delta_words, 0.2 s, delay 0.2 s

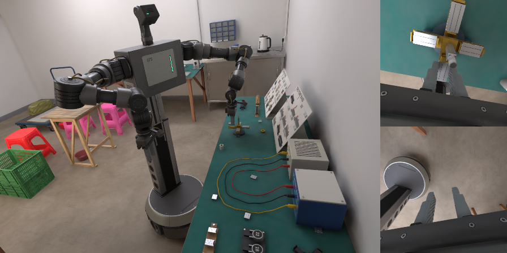R -258 563 831, 0 100 0, -23 0 -97, 33. L 199 699 1321, 0 100 0, -29 0 -96, 21. Base. Camera 780, -6 46 88, 99 13 0

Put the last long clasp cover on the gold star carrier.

R right 0 L right 1 down 12 near 1 tipaway 0 close 21 B500500500
